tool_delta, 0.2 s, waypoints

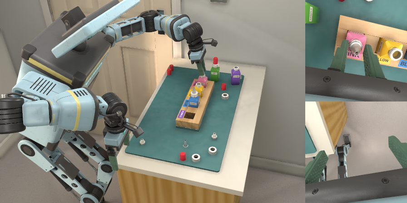R -164 880 873, 0 100 0, -27 0 -96, 110. L 182 939 1466, 23 97 -8, -33 0 -94, 28. Base. Camera 1074, -4 60 80, 100 6 0

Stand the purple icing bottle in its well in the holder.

R500500500 L501500497500500500500 B500500500
